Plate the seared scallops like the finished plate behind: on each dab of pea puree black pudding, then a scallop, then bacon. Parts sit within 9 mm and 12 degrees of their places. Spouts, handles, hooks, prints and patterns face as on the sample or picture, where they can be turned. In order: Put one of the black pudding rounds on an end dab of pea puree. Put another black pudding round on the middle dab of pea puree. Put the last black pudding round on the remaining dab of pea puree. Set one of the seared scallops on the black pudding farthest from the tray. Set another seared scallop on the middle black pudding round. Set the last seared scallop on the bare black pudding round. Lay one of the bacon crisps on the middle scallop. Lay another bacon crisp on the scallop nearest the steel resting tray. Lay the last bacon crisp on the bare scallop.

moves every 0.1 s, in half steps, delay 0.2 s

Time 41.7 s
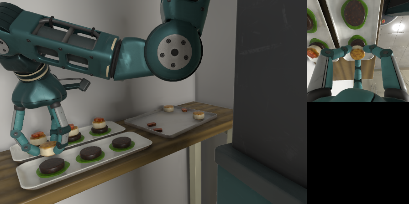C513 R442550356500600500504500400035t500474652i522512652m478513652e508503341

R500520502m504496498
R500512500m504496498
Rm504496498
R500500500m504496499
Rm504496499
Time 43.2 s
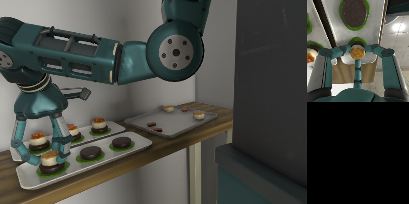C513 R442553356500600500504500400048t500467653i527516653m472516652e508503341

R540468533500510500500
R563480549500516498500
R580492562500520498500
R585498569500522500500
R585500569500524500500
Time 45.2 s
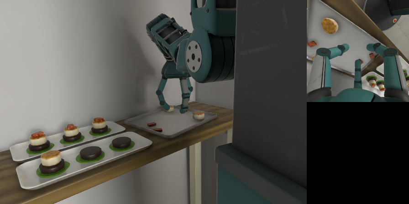C513 R523547420499600499428499431052t500466653i530517653m470517653e527505347

R566514553500518498500
R541522537500512498500
R519524519502506498500
R504516504502504498500
R500506500
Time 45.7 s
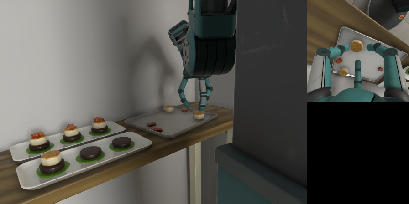C513 R537551432500600499419499441052t500466653i530517653m470517653e527504357

hold
hold
hold
R500510502
R500518502
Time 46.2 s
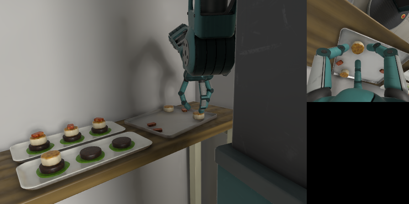C513 R537552432500600500418500442052t500466653i530517653m470517653e527504356

R500522500
R500524500
R500520500
R500514500
R500508500
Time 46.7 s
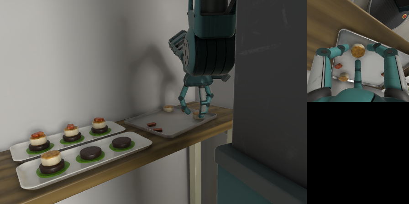C513 R537558432500600500418500442052t500466653i530517653m470517653e527504356

hold
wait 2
Rt500505500i495497500m504497500
hold
Rt500505500i495497500m504497500
Rt500505500i495497500m504497500
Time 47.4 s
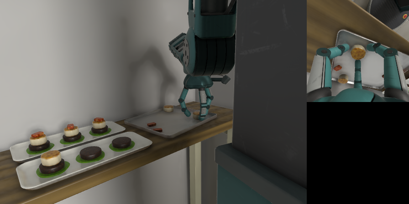C513 R537559432500600500418500442047t500468653i528516653m472516653e527504356

Rt500505500i495497500m504497500
Rt500505500i495497500m504497500
Rt500501499i498499499m502499499
Rt500504498i495497497m505497498
hold
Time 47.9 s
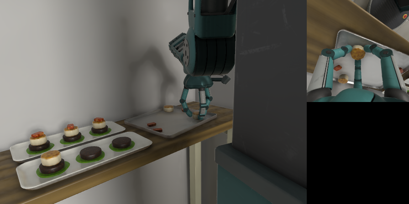C513 R537558432500600500418500442036t500474653i522513653m477513653e527504356

Rm504498498
Ri496498499
hold
hold
R500486500
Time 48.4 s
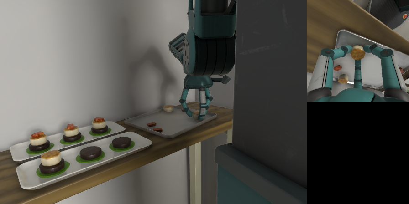C513 R537559432500600500418500442035t500474652i522513652m477513652e527504356

R496472498
R483456489500494500500
R466452473500488500500
R443466454500482500500
R426484438500478500500
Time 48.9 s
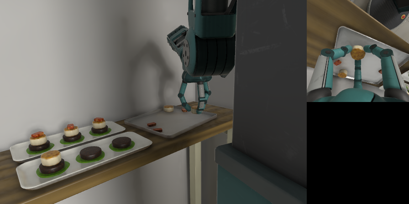C513 R533550429500600500421500439035t500474652i522513652m477513652e527504354

R417496432498476500500
R415500431498474502500
R415500431500472502500
R415502431500472502500
R415502431498472502500
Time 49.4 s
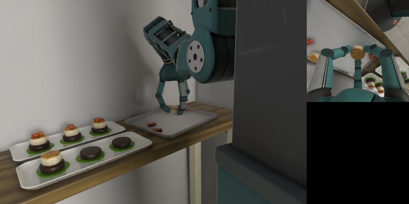C513 R512548412501600501437501423035t500474652i522513652m477513652e529505340

R417500434498470500500
R415500433500470500500
R413502431500470502500
R415502431498472502500
R415500431498472502500
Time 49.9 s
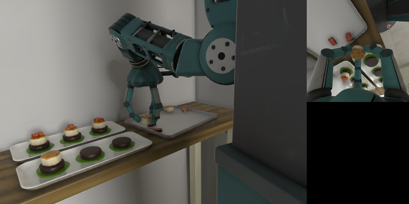C513 R487548392501600501463501407035t500474652i522513652m477513652e533505338

R413500433498474502500
R413500433498474502500
R420500438498478502500
R430500445498482502500
R447500460498488502500
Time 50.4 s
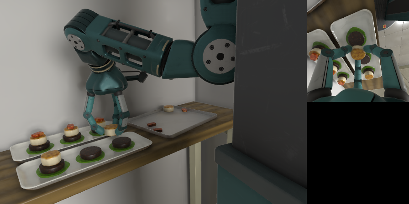C513 R468548376501600501483501402035t500474652i522513652m477513652e527505342

R466500473498492500500
R483500487
hold
R498500500
hold
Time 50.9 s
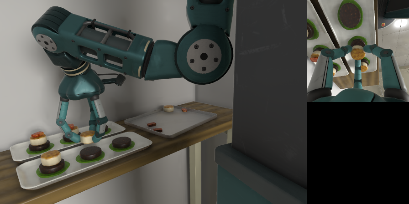C513 R459548369501600500489500401035t500474652i522513652m477513652e521505343

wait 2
R500514500
R500526500i496497498m503498499
R502528500
R500522500500500502500
R500512500
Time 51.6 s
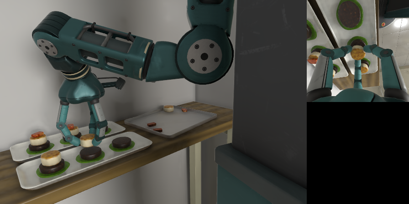C513 R459552369500600500489500401035t500474652i522513652m477513652e521505343

hold
hold
Rt500503499i497497499m502498499
R500500500500498500500t500501500i499499500m501499500
Rt500499500i501500500m499500500
R500498500500500500500t500499500i501501500m499501500
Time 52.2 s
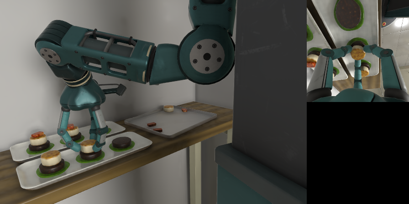C513 R459554369500600500490500401035t500474652i522513652m477513652e522505343

Rt500498500i502501500m498501500
R500496500t500497500i502501500m498501500
R500488500t500494500i505503500m495503500
R504478504t500494500i506503500m495503500
R513470519500502500500
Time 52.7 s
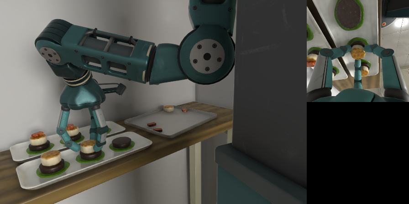C513 R459553369500600500490500401043t500469653i525515653m474515652e522505343

R525466540500506500500
R539476563500508500500
R548490580500508498500
R554498588502510498500
R554500588502512500500
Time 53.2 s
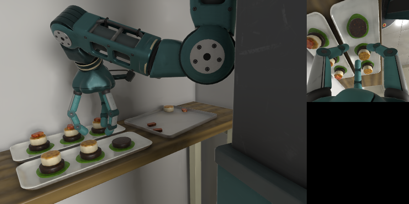C513 R468547384500600499484499401052t500465653i530517653m470517652e524505343

R554502588502512500500
R554500588500512500500
R553500590502512500500
R553500590502512498500
R554500588502512498500
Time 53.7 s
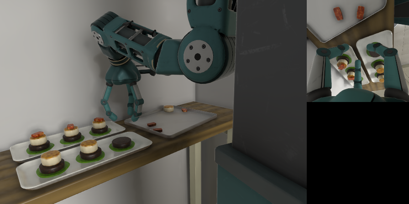C513 R481547406499600499474499403052t500465653i530517653m470517652e524505345

R553500590502514500500
R554500588502514500500
R554500588502512498500
R554500588502512498500
R555500590500512500500
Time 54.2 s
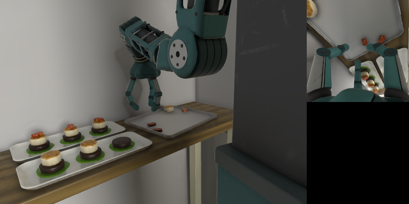C513 R496547429500600500463500407052t500465653i530517653m470517652e520504356

R553498590500512500500
R552500586502510498500
R548508578502508498500
R541516565502508500500
R525522540502506500500
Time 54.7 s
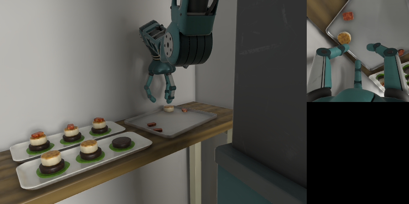C513 R510548452500600499454499411052t500465653i530517653m470517652e519498374

R511524519
R502516504
hold
hold
R500500500500502500500
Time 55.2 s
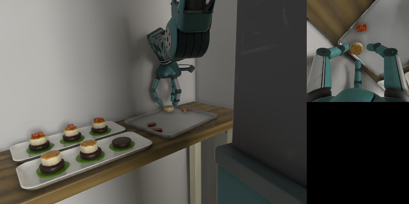C513 R514552458500600500451500413052t500465653i530517653m470517652e520496378

hold
hold
hold
R500508500
R502518500
R502524500
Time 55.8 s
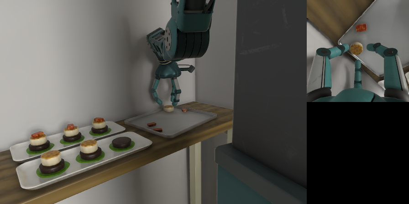C513 R514552458500600500451500413052t500465653i530517653m470517652e520496379

R500524502
R500520500
R500514500
hold
hold
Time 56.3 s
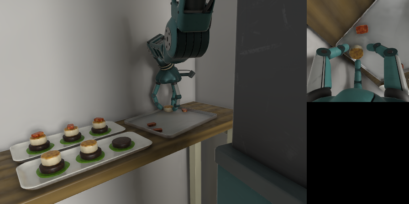C513 R514558458500600500451500413052t500465653i530517653m470517652e520496379

hold
Rt500505500i495497500m504498500
hold
Rt500505500i495497500m504498500
Rt500505500i495497500m504498500
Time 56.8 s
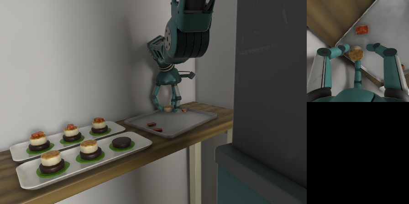C513 R514558458500600500451500413045t500469653i527515653m473516652e520496379

Rt500505500i495497500m504498500
Rt500501500i495497500m500500501
Ri495497500m499500500
Ri495497500
Ri495497500
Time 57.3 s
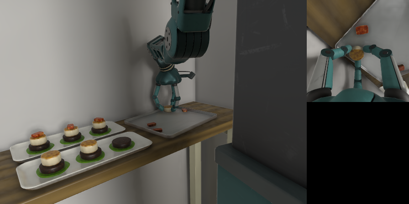C513 R514558458500600500451500413037t500472653i520511653m474515653e520496379

Rt500504499i497498498m506497498
Rt500505498m507496498
hold
Ri497498498m505497498
Rt500504499
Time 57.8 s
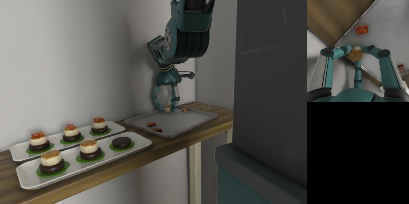C513 R514558458500600500451500413034t500473652i518510652m475514652e520496379

hold
R500494500
R500484500
R496468494500498500500
R492452479
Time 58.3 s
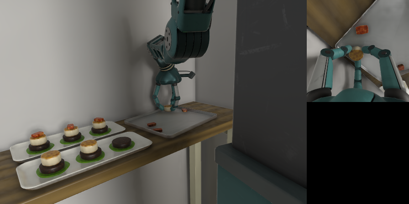C513 R514557458500600500451500413034t500473652i518510652m475514652e520496379

R479454454500496500500
R465472427500496500500
R457490409500494500500
R455498402498494500500
R455500402498492500500m504497499
